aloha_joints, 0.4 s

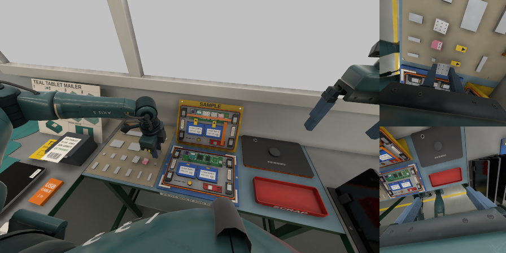R joints 119 59 -94 112 -68 103 -125, 386 -255 1059, 0 0 -100, 0 -100 0, 110. L joints 88 51 -105 111 -97 75 -27, 414 217 807, 0 1 -100, 100 2 0, 29. Torso joints 333. Base. Head 12 43. Camera 110 17 1265, 71 15 -69, 21 -98 0
[1.539, 0.896, -1.838, 1.946, -1.700, 1.315, -0.477, 0.26, 2.073, 1.027, -1.645, 1.961, -1.191, 1.798, -2.174, 1.00, 0.333, 0.000, 0.000, 0.000, 0.209, 0.758]

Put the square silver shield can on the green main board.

[1.527, 0.572, -1.817, 1.794, -1.675, 1.320, -0.321, 0.23, 2.072, 1.028, -1.646, 1.963, -1.192, 1.796, -2.174, 1.00, 0.333, 0.000, 0.000, 0.000, 0.209, 0.758]
